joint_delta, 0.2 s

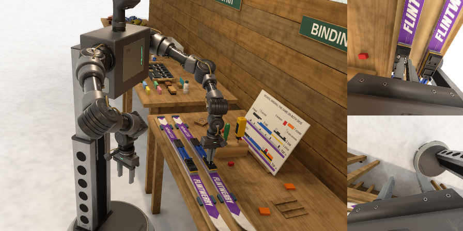R joints 77 56 -122 135 -63 -34 -90, 282 -341 952, 0 0 -100, -95 31 0, 58. L joints 77 -5 -112 55 -66 1 101, 558 25 921, 0 0 -100, -79 -62 0, 8. Torso joints 915. Base. Camera 840 -1385 1836, -30 85 -44, 93 37 8

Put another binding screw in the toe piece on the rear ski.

R500500500500500500499500 L498497498494502501498499 B500500500
